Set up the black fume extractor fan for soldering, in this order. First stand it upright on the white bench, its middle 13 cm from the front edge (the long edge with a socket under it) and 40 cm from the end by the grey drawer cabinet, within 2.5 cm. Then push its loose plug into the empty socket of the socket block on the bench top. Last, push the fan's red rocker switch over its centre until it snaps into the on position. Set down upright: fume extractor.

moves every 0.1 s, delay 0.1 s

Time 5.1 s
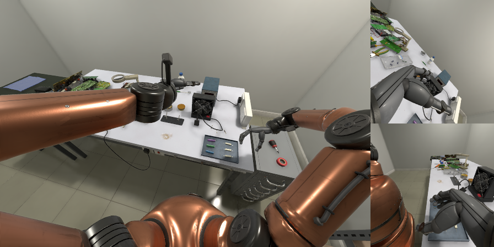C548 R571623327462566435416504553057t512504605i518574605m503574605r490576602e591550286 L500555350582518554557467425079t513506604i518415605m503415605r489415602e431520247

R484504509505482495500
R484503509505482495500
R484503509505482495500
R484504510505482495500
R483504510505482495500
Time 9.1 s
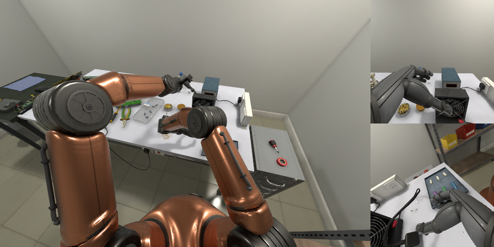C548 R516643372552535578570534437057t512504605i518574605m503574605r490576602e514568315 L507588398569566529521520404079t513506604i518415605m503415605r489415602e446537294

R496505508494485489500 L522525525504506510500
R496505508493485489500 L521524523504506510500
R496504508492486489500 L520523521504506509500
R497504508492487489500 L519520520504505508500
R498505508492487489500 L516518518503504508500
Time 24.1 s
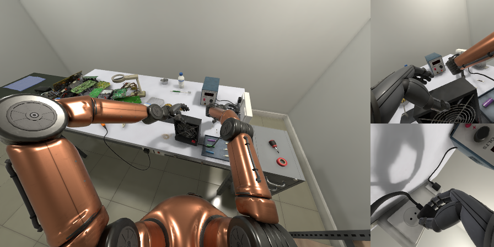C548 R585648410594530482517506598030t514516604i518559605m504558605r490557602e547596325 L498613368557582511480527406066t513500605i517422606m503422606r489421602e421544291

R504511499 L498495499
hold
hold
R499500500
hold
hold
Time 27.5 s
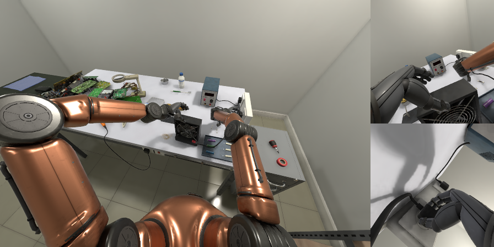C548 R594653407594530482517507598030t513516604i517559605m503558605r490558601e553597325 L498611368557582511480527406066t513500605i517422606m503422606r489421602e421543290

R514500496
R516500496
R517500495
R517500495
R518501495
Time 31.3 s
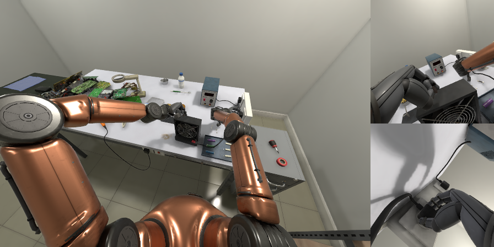C548 R593653408593530481517508598030t514516604i518559605m503558605r489558602e552597325 L497611368557582511480527406000t518462567i515460604m505464563r492466556e420543290

R500500500 Li500499500
L500500500
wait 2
Rt503523494i499487497m501493498r500498500 Li500499500
Rt501507499i500496499m500498499r500499500
Rt500499500i500501500m500501500r500501500 Li500499500
Rt500497500i500504500m500503500r500504500 Li500499500
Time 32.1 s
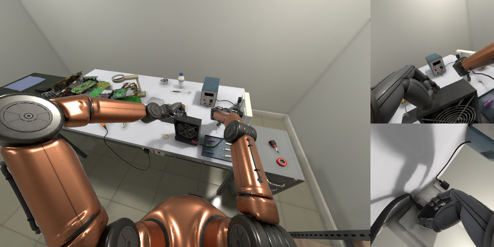C548 R593653408593530481517508598032t513515605i518560606m503559605r489558602e552597325 L497611368557582511480527406000t517463567i515462604m505464563r491466556e420543290

Rt500496500i500505500m500505500r500505500
Rt500490500i500513500m500513500r500511500 Li499497501
Rt500493500i500509500m500510500r500510500
Rt500496500 Li500499501
Li500499500
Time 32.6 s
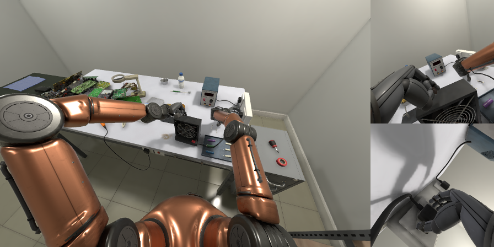C548 R593654408593530481518508598051t513507605i518571606m503570605r489568602e552598325 L497611368557582511480527406000t517463567i515461604m505464563r491466556e420543290

R500499500t499501500 Li500499500
R498499500i500499500 L499500497500499500500
R489497502 L496500486502497499500
R480494503t500501500 L493502473504494497500
R474489504 L491505462506490496500
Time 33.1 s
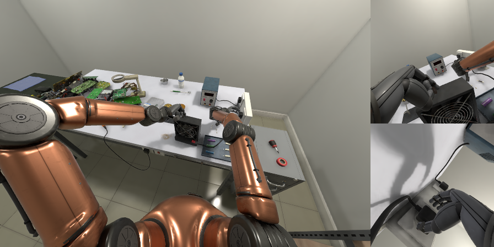C548 R590653408593530481517508598051t512507605i518571606m503571605r489571602e551598325 L496611364557581515484529406000t517463567i515460604m505464563r491466556e419542289

R475483504 L493511458508488496500
R481474502 L502524466509487496500
R489468499 L509537479509487495500
R495467498 L516544492508488496500
R498469497 L519545501507489496500
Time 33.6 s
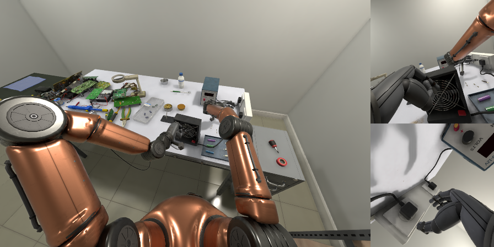C548 R580642409594530481517507598051t512507605i518571606m503571605r489571602e546591325 L496621348558573537505542409000t517463567i515460604m505464563r491466556e419546292

R499471497 L519543505506490497500
R500475497 L516538507505492498500
R500478498 L511532509503495499500e516543522
R500481498 L507526511502498499500
R499484498 L504520510
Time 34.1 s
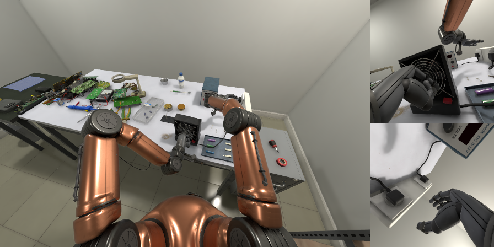C548 R580626408593530481518507598051t512507605i518571606m503571605r489571602e547579323 L505645352555565553522550416000t517463567i515460604m505464563r491466556e430575315

R499488498 L503514508
L502508504
R500498500e504501499
hold
hold
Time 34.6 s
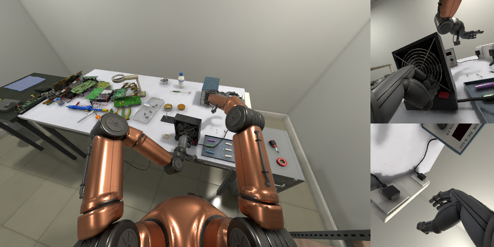C548 R580622408593530481518507598051t512507605i518571606m503571605r489571602e548575322 L507650355555564553522550416000t517463567i515460604m505464563r491466556e432582317

hold
L500501501
L501503502500500501500
L501504502
L501505501
L501505499
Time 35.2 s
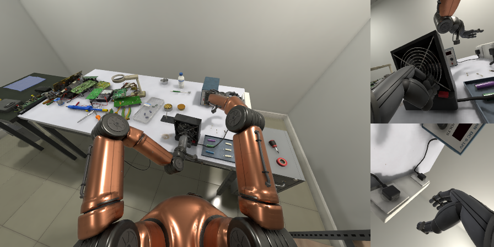C548 R580622408593530481518508598051t512507605i518571606m503571605r489571602e548576322 L507651356554565553522550416000t517463567i515460604m505464563r491466556e433583318

L500504499
L499504499
L499505499
L499505498i499497501
L499505498
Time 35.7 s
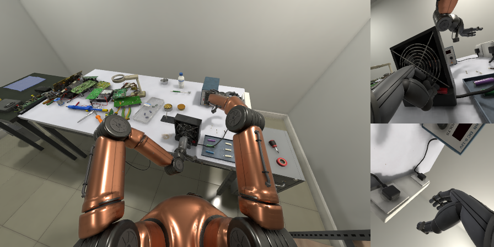C548 R580622408593530481518508598051t512507605i518571606m503571605r489571602e548576322 L507654355554565553522550416000t517463567i515459604m505464563r491466556e433585318

L499506498
L498507498
L498509498i500501500
L499507498i500503499
L499508498
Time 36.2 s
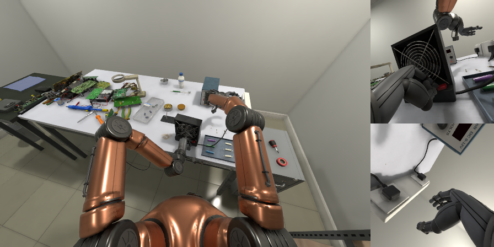C548 R580622408593530481518507598051t512507605i518571606m503571605r489571602e548576322 L506655354555564554522551417000t517463567i514455606m505464563r491466556e433587319

L499509498i501505498
L499509498i501508498
L501506499i501510497
Li501511497
hold
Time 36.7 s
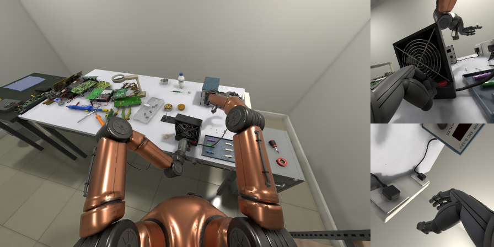C548 R580622408593530481518507598051t512507605i518571606m503571605r489571602e548576322 L506657354555564554522551417000t517463567i513451607m505464563r491466556e433588319

Li502512496
Li502513496
Li502514495
Li502516495
hold
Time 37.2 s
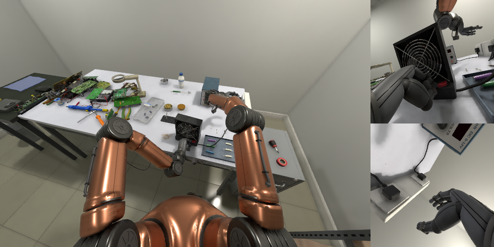C548 R580622408593530481518507598051t512507605i518571606m503571605r489571602e548576322 L506656354555564554523551417000t517463567i513452607m505464563r491466556e434588319

Li503517494
Li503517494
Li503518493
Li503519492
Li503519492
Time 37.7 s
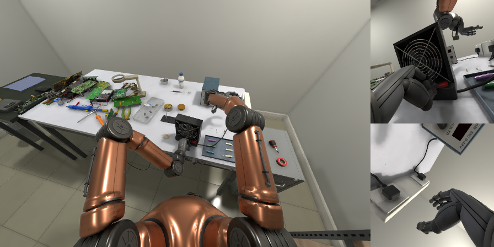C548 R580622408593530481518507598051t512507605i518571606m503571605r489571602e548576322 L506656354555564555523552417000t517463567i514455606m505464563r491466556e433588319

Li502520491
hold
Li503519491
hold
Li504518491
